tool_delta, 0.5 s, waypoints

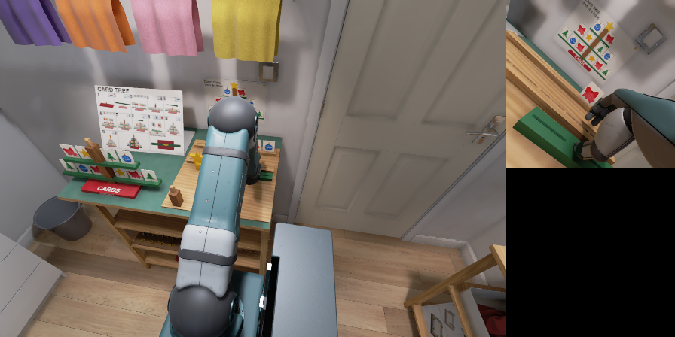R 2 762 717, 6 94 34, 16 -35 92, 42, tips 15 19 124, 21 76 125, 4 76 125. Base. Head -80 47. Camera 1650, 0 73 68, 100 0 0

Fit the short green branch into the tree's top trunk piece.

R500487495501500500502t499498500i500500500m500500500 B500500500
